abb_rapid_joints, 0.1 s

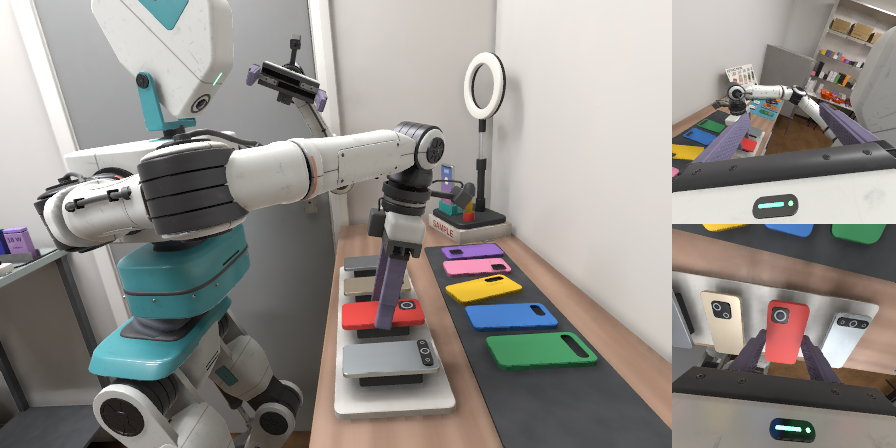R joints 101 29 -98 79 -70 100 41, 475 -168 56, -24 -3 -97, 14 -99 -1, 64. L joints 70 21 -3 133 -85 88 49, 307 25 406, 23 -95 -18, -86 -29 43, 128. Torso joints 310. Camera 521 -683 368, -19 93 -30, 98 17 -10
T_ROB_R: MoveAbsJ [101.3,29.0,-98.2,78.8,-70.3,99.8,41.4], vmax, fine, tool0;
T_ROB_R: g_MoveTo 64.1;
T_ROB_L: MoveAbsJ [70.3,21.4,-3.3,132.7,-85.0,88.1,48.7], vmax, fine, tool0;
T_ROB_L: g_MoveTo 128.0;
Set_torso [310.2];

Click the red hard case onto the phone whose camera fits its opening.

T_ROB_R: MoveAbsJ [101.0,28.6,-98.5,78.5,-70.6,99.7,41.5], vmax, fine, tool0;
T_ROB_R: g_MoveTo 53.5;
T_ROB_L: MoveAbsJ [70.3,21.4,-3.4,132.6,-85.1,88.1,48.6], vmax, fine, tool0;
